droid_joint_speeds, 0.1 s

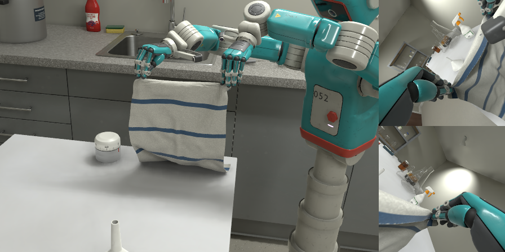R joints 104 37 -84 66 -122 30 -143, 559 -145 1159, 63 18 -75, 75 12 65, 0, tips 10 27 83, 15 32 83, 3 34 84, -8 29 81, -18 30 73. L joints 125 0 -97 70 67 -94 89, 434 -20 1161, 27 9 -96, -88 -39 -29, 0, tips 12 -26 83, 15 -32 83, 2 -29 83, -8 -28 80, -18 -30 72. Torso joints 381. Camera 996 592 1452, -55 -71 -43, -80 60 4

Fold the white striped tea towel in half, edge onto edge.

[-0.59, -0.51, 0.20, -0.59, -1.03, -0.52, 0.61, 0.99, 0.000, 0.000, 0.000, 0.000, 0.000, 0.000, 0.000, 0.000, 0.000, 0.000, 0.000, 0.000, 0.000, 0.000, 0.000, -0.41, 0.19, -0.24, 0.05, -0.31, 0.22, 0.21, 1.00, 0.000, 0.000, 0.000, 0.000, 0.000, 0.000, 0.000, 0.000, 0.000, 0.000, 0.000, 0.000, 0.000, 0.000, 0.000, 0.000]
